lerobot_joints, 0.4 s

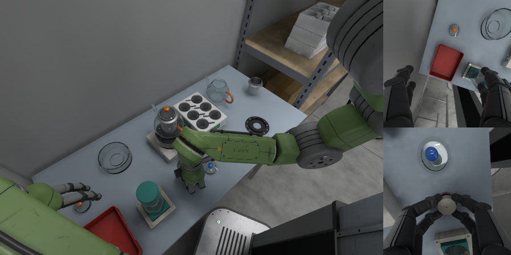R joints -24 -43 53 89 137 123 22, 318 -95 31, 0 0 -100, -76 65 0, 17, tips 19 -17 147, 18 16 147, -18 16 147, -18 -18 146. L joints -5 -13 92 38 66 -155 154, 504 160 236, 0 0 -100, -13 -99 0, 126, tips 18 74 147, 18 -74 147, -18 -74 147, -18 74 147. Torso joints 785. Base. Camera 234 121 675, 21 -54 -81, -93 -38 1
{"right_j1.pos": -23.5, "right_j2.pos": -43.0, "right_j3.pos": 53.0, "right_j4.pos": 89.4, "right_j5.pos": 137.2, "right_j6.pos": 123.2, "right_j7.pos": 21.6, "right_grip.pos": 14, "right_thumb_x.pos": 18.7, "right_thumb_y.pos": -16.9, "right_thumb_z.pos": 146.5, "right_index_x.pos": 18.4, "right_index_y.pos": 16.3, "right_index_z.pos": 146.7, "right_middle_x.pos": -18.4, "right_middle_y.pos": 16.3, "right_middle_z.pos": 146.6, "right_ring_x.pos": -18.4, "right_ring_y.pos": -17.6, "right_ring_z.pos": 146.2, "left_j1.pos": -5.0, "left_j2.pos": -13.5, "left_j3.pos": 91.6, "left_j4.pos": 37.6, "left_j5.pos": 66.4, "left_j6.pos": -155.3, "left_j7.pos": 153.7, "left_grip.pos": 100, "left_thumb_x.pos": 18.4, "left_thumb_y.pos": 74.0, "left_thumb_z.pos": 146.6, "left_index_x.pos": 18.4, "left_index_y.pos": -74.1, "left_index_z.pos": 146.5, "left_middle_x.pos": -18.4, "left_middle_y.pos": -74.1, "left_middle_z.pos": 146.5, "left_ring_x.pos": -18.4, "left_ring_y.pos": 74.1, "left_ring_z.pos": 146.5, "t1.pos": 784.5, "forward.pos": 0.0, "left.pos": 0.0, "turn_left.pos": 0.0}

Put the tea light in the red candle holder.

{"right_j1.pos": -23.5, "right_j2.pos": -42.9, "right_j3.pos": 52.6, "right_j4.pos": 89.5, "right_j5.pos": 137.5, "right_j6.pos": 122.6, "right_j7.pos": 21.9, "right_grip.pos": 2, "right_thumb_x.pos": 18.7, "right_thumb_y.pos": -16.3, "right_thumb_z.pos": 146.0, "right_index_x.pos": 18.4, "right_index_y.pos": 14.8, "right_index_z.pos": 146.6, "right_middle_x.pos": -18.4, "right_middle_y.pos": 14.3, "right_middle_z.pos": 146.2, "right_ring_x.pos": -18.4, "right_ring_y.pos": -15.5, "right_ring_z.pos": 145.6, "left_j1.pos": -5.0, "left_j2.pos": -13.5, "left_j3.pos": 91.6, "left_j4.pos": 37.5, "left_j5.pos": 66.4, "left_j6.pos": -155.3, "left_j7.pos": 153.7, "left_grip.pos": 100, "left_thumb_x.pos": 18.4, "left_thumb_y.pos": 74.0, "left_thumb_z.pos": 146.6, "left_index_x.pos": 18.4, "left_index_y.pos": -74.1, "left_index_z.pos": 146.5, "left_middle_x.pos": -18.4, "left_middle_y.pos": -74.1, "left_middle_z.pos": 146.5, "left_ring_x.pos": -18.4, "left_ring_y.pos": 74.1, "left_ring_z.pos": 146.5, "t1.pos": 784.6, "forward.pos": 0.0, "left.pos": 0.0, "turn_left.pos": 0.0}
